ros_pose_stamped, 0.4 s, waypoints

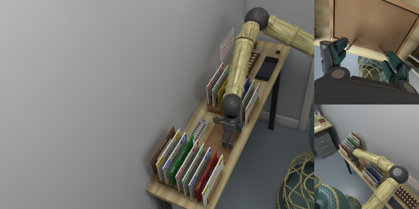R 489 264 63, -1 0 -100, 1 -100 0, 100. Base. Camera 105 1182 1317, 47 -54 -70, -84 -52 -17
pose: {position: {x: 0.4886, y: 0.2638, z: 0.0629}, orientation: {x: 1.000, y: 0.005, z: -0.003, w: 0.002}}
gripper: {position: 0.0999}
base: {forward: 0.0000, left: 0.0000, turn_left: 0.000}

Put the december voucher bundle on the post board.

pose: {position: {x: 0.4885, y: 0.2646, z: 0.0888}, orientation: {x: 1.000, y: 0.005, z: -0.004, w: 0.003}}
gripper: {position: 0.1001}
